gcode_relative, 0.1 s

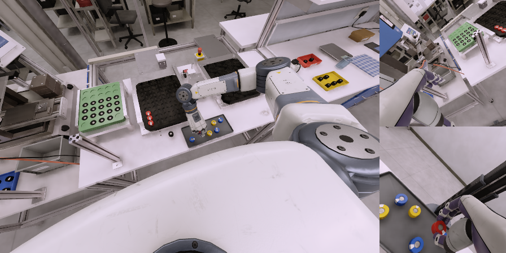R 370 -192 927, 0 0 -100, -99 -15 0, 22, tips 15 27 124, 24 64 126, 6 65 125, -10 42 56, -22 41 51. L 162 494 1257, 0 0 -100, -100 0 0, 96, tips 15 12 123, 21 -106 124, 4 -106 125, -13 -107 122, -28 -104 102. Base. Head -23 62. Camera 108 -27 1537, 44 -19 -88, -39 -92 0

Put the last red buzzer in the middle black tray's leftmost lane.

T1 G91 G1 X17.3 Y14.0 Z2.5 A0.1 B0.0 C7.3 S7.6
